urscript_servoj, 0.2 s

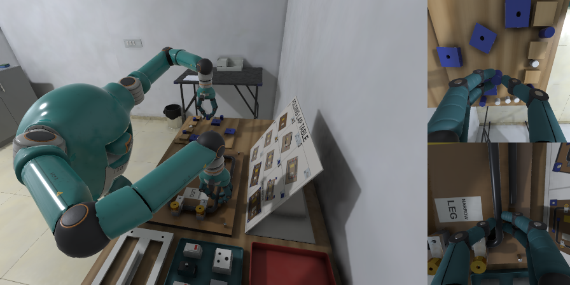R joints 102 60 -59 96 94 -88 60, 548 -127 42, 1 19 -98, 100 -2 0, 7, tips 0 -12 145, 12 12 146, -12 12 146. L joints 109 106 -72 123 -74 87 -142, 412 354 92, 0 -1 -100, -100 8 0, 9, tips 0 12 144, 12 -14 146, -12 -14 146. Torso joints 349. Base. Camera 647 -591 563, -18 82 -55, 98 19 -4
servoj([1.7861, 1.0555, -1.0377, 1.6822, 1.6365, -1.5304, 1.0421]) # right
rq_move(240) # right
set_thumb([0.000, -0.012, 0.145]) # right
set_index([0.012, 0.012, 0.146]) # right
set_middle([-0.012, 0.012, 0.146]) # right
servoj([1.9100, 1.8579, -1.2585, 2.1436, -1.2868, 1.5184, -2.4807]) # left
rq_move(237) # left
set_thumb([0.000, 0.012, 0.144]) # left
set_index([0.012, -0.014, 0.146]) # left
set_middle([-0.012, -0.014, 0.146]) # left
set_torso([0.349])
set_base([0.000, 0.000, 0.0000])

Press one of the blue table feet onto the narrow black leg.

servoj([1.6998, 1.1257, -0.9517, 1.7006, 1.7211, -1.4280, 0.9638]) # right
rq_move(255) # right
set_thumb([0.000, 0.009, 0.134]) # right
set_index([0.012, -0.004, 0.139]) # right
set_middle([-0.012, -0.004, 0.139]) # right
servoj([1.9962, 1.7717, -1.2382, 2.0959, -1.2132, 1.5753, -2.2717]) # left
rq_move(255) # left
set_thumb([0.000, -0.009, 0.133]) # left
set_index([0.012, 0.004, 0.139]) # left
set_middle([-0.012, 0.002, 0.139]) # left
set_base([0.000, 0.000, 0.0002])
